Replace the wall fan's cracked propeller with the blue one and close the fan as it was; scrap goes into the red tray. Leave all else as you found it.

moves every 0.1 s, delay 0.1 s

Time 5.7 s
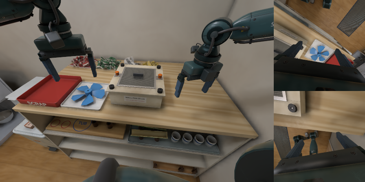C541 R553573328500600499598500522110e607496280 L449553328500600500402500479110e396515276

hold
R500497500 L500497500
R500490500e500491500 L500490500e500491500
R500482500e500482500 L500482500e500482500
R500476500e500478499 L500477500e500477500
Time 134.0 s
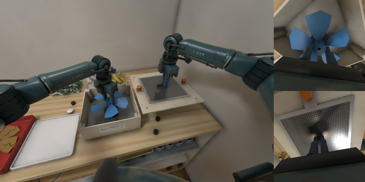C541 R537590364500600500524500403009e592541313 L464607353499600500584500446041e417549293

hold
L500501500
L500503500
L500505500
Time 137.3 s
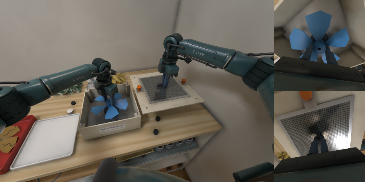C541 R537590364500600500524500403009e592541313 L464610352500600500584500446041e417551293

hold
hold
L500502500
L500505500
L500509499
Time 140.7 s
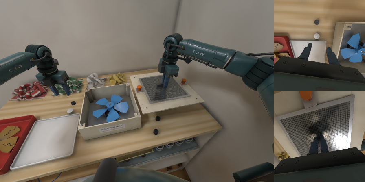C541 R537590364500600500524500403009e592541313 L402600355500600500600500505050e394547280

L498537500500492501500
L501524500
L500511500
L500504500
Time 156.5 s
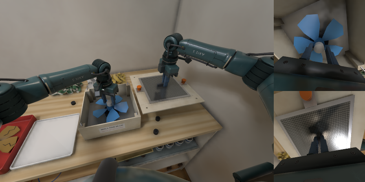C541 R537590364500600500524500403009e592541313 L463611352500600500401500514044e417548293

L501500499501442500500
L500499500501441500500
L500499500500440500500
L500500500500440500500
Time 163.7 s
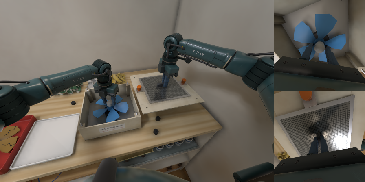C541 R537590364500600500524500403009e592541313 L463611352500600500600500492044e417550293

L500500500500468500460
L500500500500489500461
hold
L499500500500504501500
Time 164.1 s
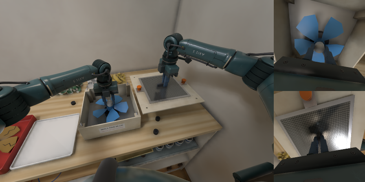C541 R537590364500600500524500403009e592541313 L464611352500600500598500520033e417551293

L499500500500523501500
L499500500500544500500
L499500500500553500500
L499500500500555501500
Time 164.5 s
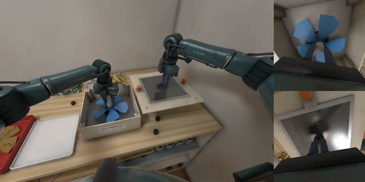C541 R537590364500600500524500403009e592541313 L464611352500600500594500467033e417550293

L499500500500555501500
L499500500499555501500
L499500500499556501500
L499500500500556501500
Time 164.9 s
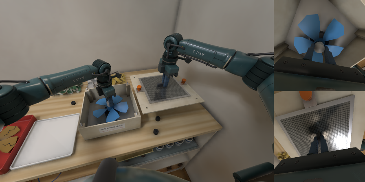C541 R537590364500600500524500403009e592541313 L463611353500600500539500408033e418550293

L500500499500555500500
L500500499499555500500
L500500499499555501500
L499500499499556501500
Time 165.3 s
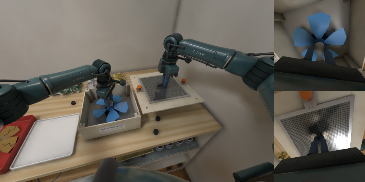C541 R537590364500600500524500403009e592541313 L464611353500600500458500409033e417549293

L499500499499556500500
L499500499499555500500
L499500499499555501500
L499500499499555501500
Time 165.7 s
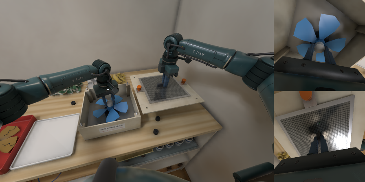C541 R537590364500600500524500403009e592541313 L464611353501600501404501470033e417549293

L499500499499555501500
L499500499499552501500
L499500499500533501500
L499500499500513501500
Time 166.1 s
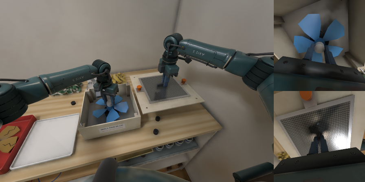C541 R537590364500600500524500403009e592541313 L464611352501600500407501536033e417548293

hold
hold
L499500500500502501517
hold
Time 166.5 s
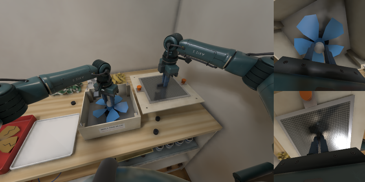C541 R537590364500600500524500403009e592541313 L463612352500600500408500539038e417548293

L501499500500501500500
hold
L500499500500499500500
L500494500500493500500
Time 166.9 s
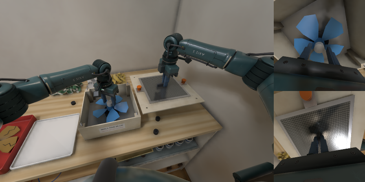C541 R537590364500600500524500403009e592541313 L463611352500600500408500539050e418548293

L500487500500484500500
L500475499500471500500
L498467499501460500492
L492467498501454500500
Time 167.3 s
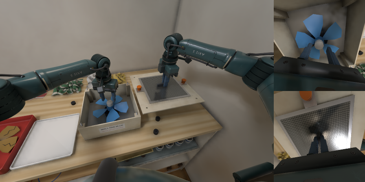C541 R537590364500600500524500403009e592541313 L463602352500600500400500499045e417544293

R499498500 L484473496500451500500
R494498499 L472483493500449499500
R487498498 L463492490500450499500
R476498496 L456496489500450500500
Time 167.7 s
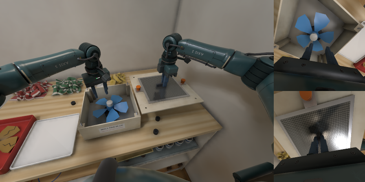C541 R534590364500600500524500403009e590541314 L452593350500600500427500431042e407540289

R467498494 L455498489500450500500
R459499492 L455498489500450500500
R453499492 L455498488500449500500
R450498491 L454498488500449500500
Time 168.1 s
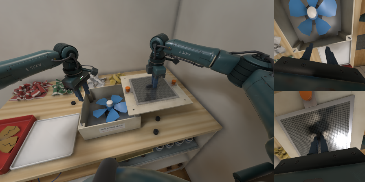C541 R517590361500600500523500403009e579541318 L432592345500600500495500400042e394539280

R450498491e464496509 L454499489500450500500e477496479
R451498491e463495507 L455498489500450500500
R451498491 L456498489501450501500
R451498491 L457499489500452501500
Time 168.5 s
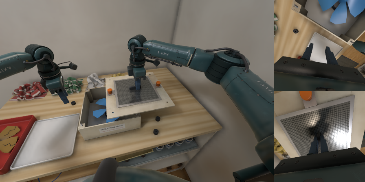C541 R496590357501600500523500403009e562540322 L412592340500600500566500424042e384539270

R451499492 L460499490500456500500
R452499492 L470498492500467500500
R455500492 L481499494500478500500
R463504493 L491499497500489500500
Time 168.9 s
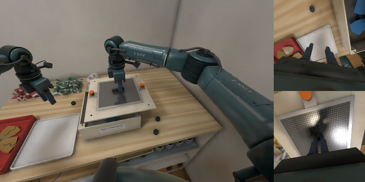C541 R475591354501600500523500403009e542540321 L399592337500600500594500467042e379539264

R472509495
R483511497
R492511499
R497508500
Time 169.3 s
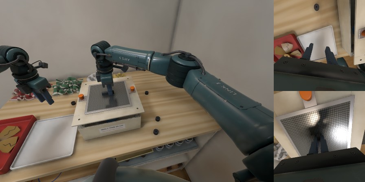C541 R466596352500600500524500403009e534542319 L398592337500600500595500470042e379539264

R499504500500500501500
L500500500
hold
hold
hold
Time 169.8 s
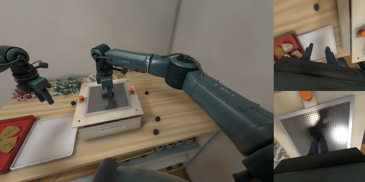C541 R466597352500600500524500403009e534543319 L398592337500600500595500469042e379539264

hold
R501498499
hold
R500498500
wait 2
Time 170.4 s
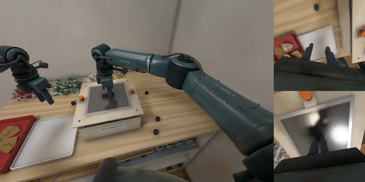C541 R466597352500600500524500403009e534543319 L398592337500600500595500469042e379539264

R500499500
R500501500
R500504499
R500506499
R500506500
